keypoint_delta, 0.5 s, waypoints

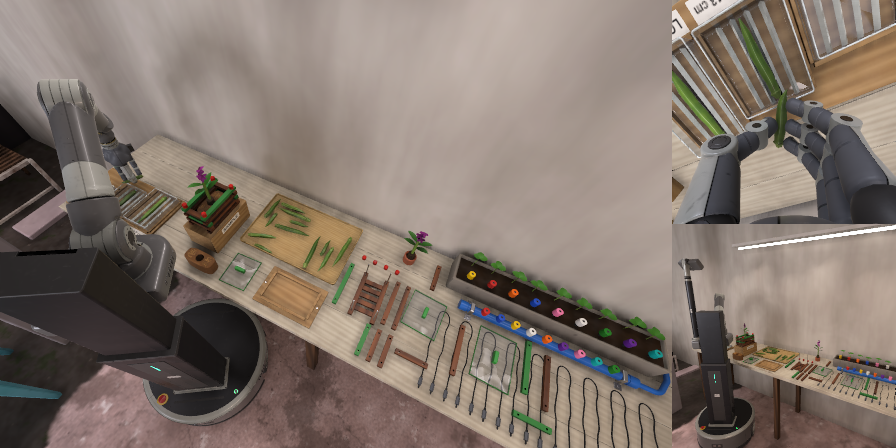R -855 1038 971, 0 100 0, -60 0 80, 8, tips 0 -21 176, 30 11 178, 0 11 178, -30 11 177. Base. Camera 1139, 5 81 58, 100 -6 0

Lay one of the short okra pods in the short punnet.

R353511478499501514499501489t500506498i500498499m500496498r500497499 B500500500
